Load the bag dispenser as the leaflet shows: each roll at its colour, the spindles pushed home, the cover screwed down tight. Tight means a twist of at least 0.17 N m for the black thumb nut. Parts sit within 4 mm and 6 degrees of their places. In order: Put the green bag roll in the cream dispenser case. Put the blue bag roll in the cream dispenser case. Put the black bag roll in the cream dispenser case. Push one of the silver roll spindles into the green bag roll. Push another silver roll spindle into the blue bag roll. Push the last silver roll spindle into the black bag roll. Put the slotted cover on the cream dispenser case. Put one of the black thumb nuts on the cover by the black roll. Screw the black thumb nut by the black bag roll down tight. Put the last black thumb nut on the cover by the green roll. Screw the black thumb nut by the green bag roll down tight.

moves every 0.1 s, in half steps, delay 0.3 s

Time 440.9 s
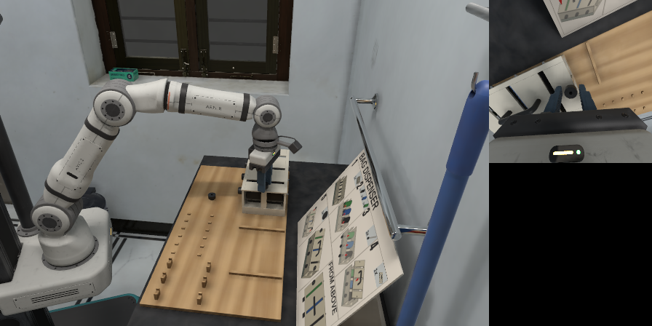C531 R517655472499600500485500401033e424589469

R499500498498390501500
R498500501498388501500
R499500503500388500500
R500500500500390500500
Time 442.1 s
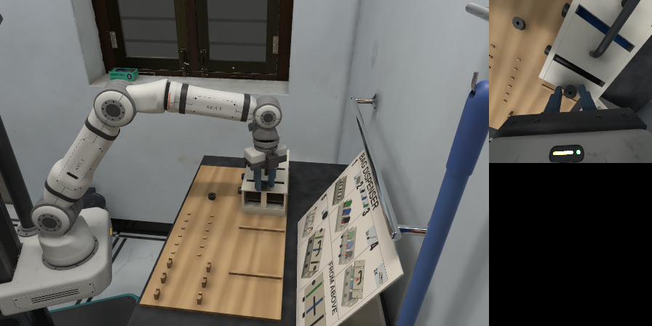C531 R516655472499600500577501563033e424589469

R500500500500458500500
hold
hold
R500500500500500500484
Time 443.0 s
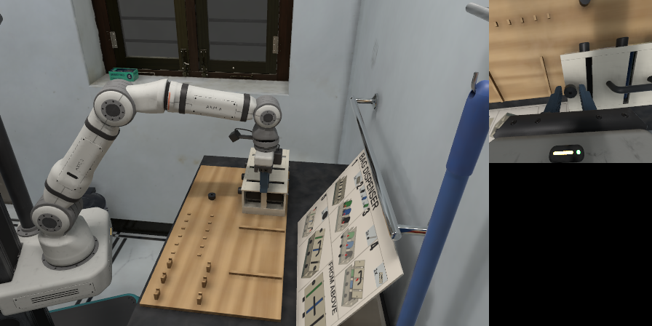C531 R517655472499600500518500598024e425589469

R498498501500526500492
R498498501500570500500
R498498501500600500500
R498498501500610500500
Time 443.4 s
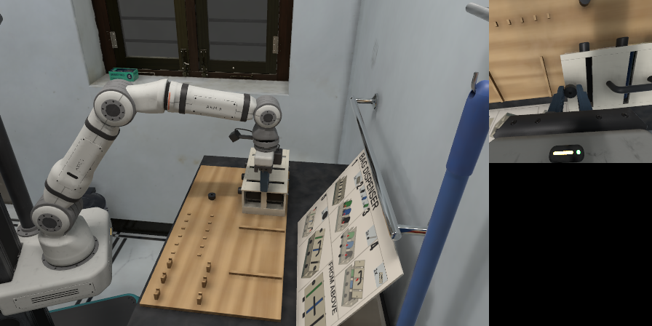C531 R517655472499600500520500598023e424589469

R498498501500612500500
R498498501500612500500
R499498503500610500500
R501498502500610500500
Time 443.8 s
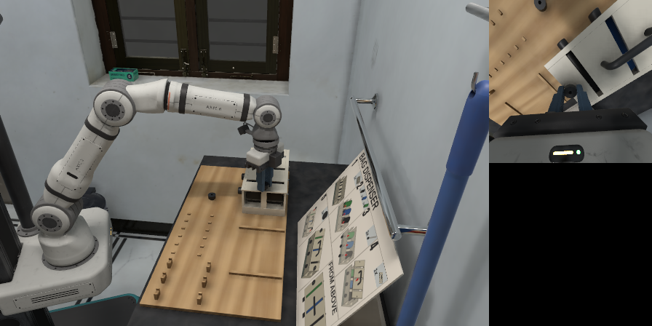C531 R516656472499600499581501559023e424589469

R501498502502610499500
R501498502502610499500
R501498502500612500500
R501498502500612500500
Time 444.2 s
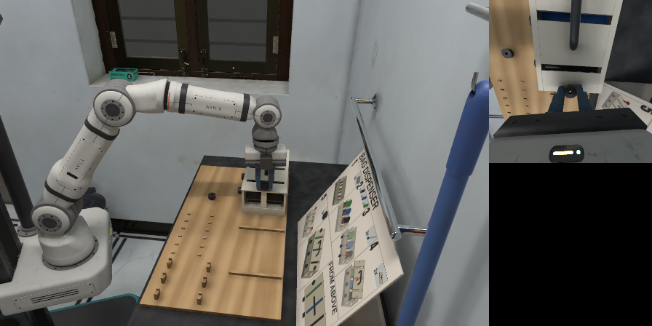C531 R516656472499600499598501480023e424589469

R501498502502610499504
R500498500502610499500
R500498500500612500500
R500498500500612500500
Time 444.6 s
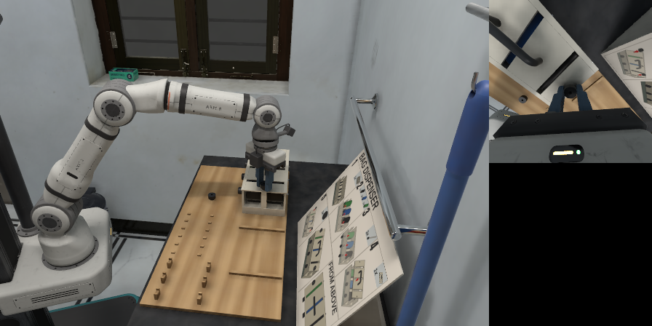C531 R516656472499600499542500409023e424589469

R500498500500610500500
R500498500500610500500
R500498500500610500500
R500498500500612500500
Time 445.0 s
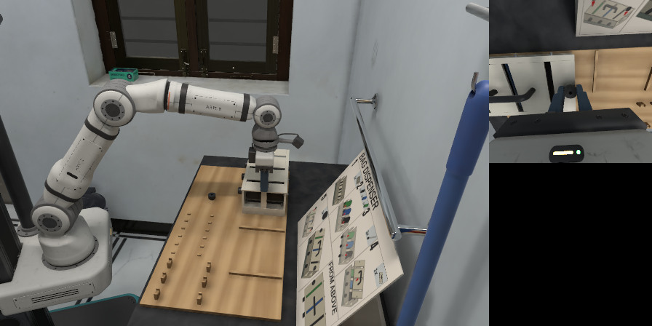C531 R516656472499600499470499405023e424589469

R500498500500612500500
R500498500500610500500
R500498500500610500500
R500498500500610500500
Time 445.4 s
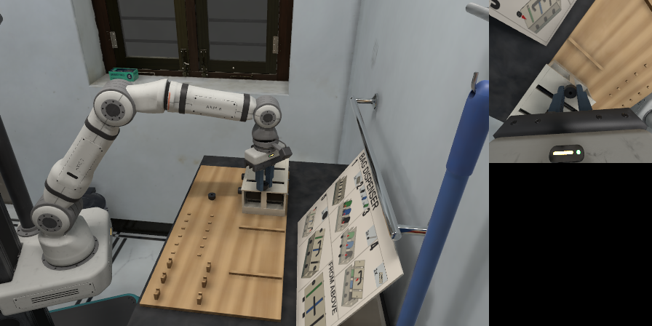C531 R516656472499600499409499458023e424589469

R500498500500612500500
R500498500500612500500
R500498500500610500500
R500498500499610498500
